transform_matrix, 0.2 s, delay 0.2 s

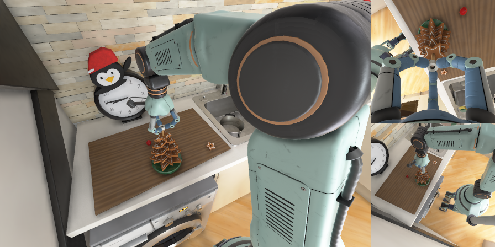R 445 46 1138, 0 1 -100, 57 -82 -1, 17, tips 0 -17 133, 14 8 132, -14 8 132. Base. Camera 44 169 1539, 64 -36 -68, -49 -87 0
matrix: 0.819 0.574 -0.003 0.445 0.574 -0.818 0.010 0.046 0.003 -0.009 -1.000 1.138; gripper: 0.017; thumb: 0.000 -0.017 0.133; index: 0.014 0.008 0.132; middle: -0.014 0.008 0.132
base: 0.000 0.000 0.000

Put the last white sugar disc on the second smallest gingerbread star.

matrix: 0.817 0.577 -0.007 0.446 0.577 -0.817 0.004 0.046 -0.004 -0.007 -1.000 1.136; gripper: 0.002; thumb: 0.000 -0.015 0.131; index: 0.011 0.005 0.130; middle: -0.011 0.006 0.130
